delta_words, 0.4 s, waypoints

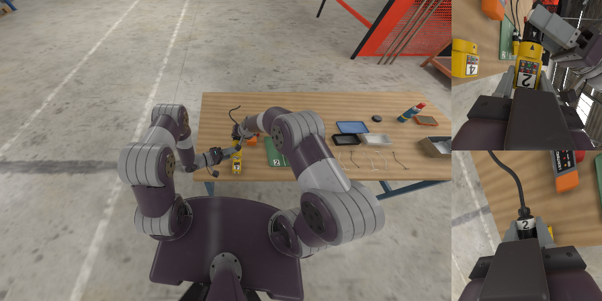R 62 651 491, -19 89 42, 96 26 -10, 39. L 38 651 388, 90 21 39, 25 -97 -4, 49. Camera 1692, 0 85 52, 100 0 0

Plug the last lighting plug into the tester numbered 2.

R left 3 up 1 near 9 tipnear 1 ccw 3 close 10 L left 2 up 1 away 10 tipnear 1 cw 1 close 10
